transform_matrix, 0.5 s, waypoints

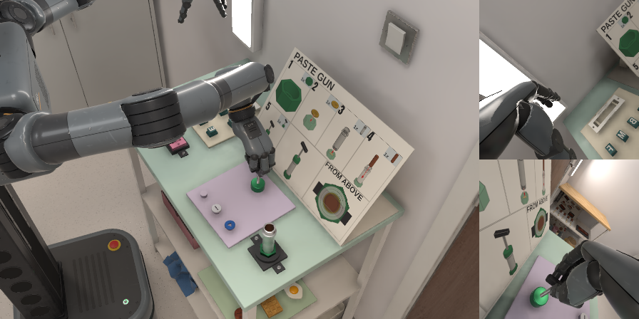R 586 -208 100, 0 -1 -100, 18 -98 1, 7, tips 16 37 123, 25 61 124, 6 60 124, -13 40 61. L 571 219 268, 0 0 -100, -100 0 0, 96, tips 17 13 122, 29 -106 123, 6 -107 125, -18 -107 121. Base. Camera 287 -934 1038, 21 61 -76, 95 -32 0
right matrix: 0.984 0.177 0.001 0.586 0.177 -0.984 -0.007 -0.208 0.000 0.007 -1.000 0.100; gripper: 0.007; thumb: 0.016 0.037 0.123; index: 0.025 0.061 0.124; middle: 0.006 0.060 0.124; ring: -0.013 0.040 0.061
left matrix: 0.001 -1.000 -0.001 0.571 -1.000 -0.001 -0.001 0.219 0.001 0.001 -1.000 0.268; gripper: 0.096; thumb: 0.017 0.013 0.122; index: 0.029 -0.106 0.123; middle: 0.006 -0.107 0.125; ring: -0.018 -0.107 0.121
base: 0.000 0.000 0.000

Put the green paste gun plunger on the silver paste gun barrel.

right matrix: 0.958 0.287 0.003 0.581 0.287 -0.958 -0.007 -0.228 0.001 0.008 -1.000 0.135; gripper: 0.000; thumb: 0.021 0.067 0.109; index: 0.024 0.045 0.118; middle: 0.006 0.044 0.117; ring: -0.013 0.041 0.057
left matrix: 0.001 -1.000 -0.002 0.571 -1.000 -0.001 -0.001 0.219 0.001 0.002 -1.000 0.268
